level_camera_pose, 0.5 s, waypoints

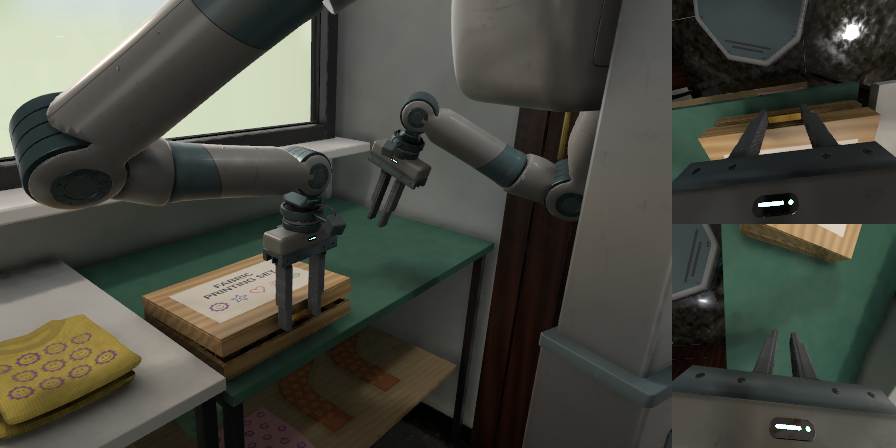R 105 353 1063, -25 94 23, -70 -34 63, 22. L -51 437 762, -2 100 1, -67 0 -75, 60. Base. Camera 502, 1 33 94, 100 -3 0
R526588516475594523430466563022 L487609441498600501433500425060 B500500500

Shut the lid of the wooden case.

L488613440499600501433500425056
